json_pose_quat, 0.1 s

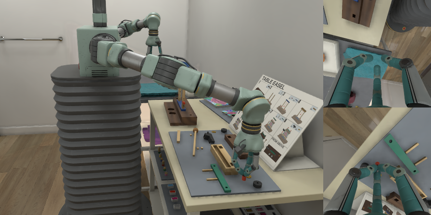R 511 -609 65, 0 0 -100, -24 97 0, 0, tips 0 -7 146, 8 4 146, -8 4 146. L 319 349 280, -1 0 -100, -71 -71 0, 23, tips 0 19 147, 17 -10 147, -17 -10 147. Base. Camera 98 -1361 571, 15 93 -33, 99 -16 2
{"right": {"position": [0.511, -0.609, 0.065], "rotation": [0.002, -0.121, 0.993, 0.000], "gripper": 0.000, "thumb": [0.000, -0.007, 0.146], "index": [0.008, 0.004, 0.146], "middle": [-0.008, 0.004, 0.146]}, "left": {"position": [0.319, 0.349, 0.280], "rotation": [0.000, -0.924, 0.383, 0.003], "gripper": 0.023, "thumb": [0.000, 0.019, 0.147], "index": [0.017, -0.010, 0.147], "middle": [-0.017, -0.010, 0.147]}, "base": [0.000, 0.000, 0.000]}

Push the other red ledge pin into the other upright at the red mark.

{"right": {"position": [0.500, -0.580, 0.124], "rotation": [0.003, -0.121, 0.992, 0.025], "thumb": [0.000, 0.003, 0.140], "index": [-0.005, -0.003, 0.138], "middle": [0.005, -0.003, 0.138]}, "left": {"position": [0.318, 0.349, 0.280], "thumb": [0.000, 0.020, 0.147], "index": [0.018, -0.010, 0.147]}}
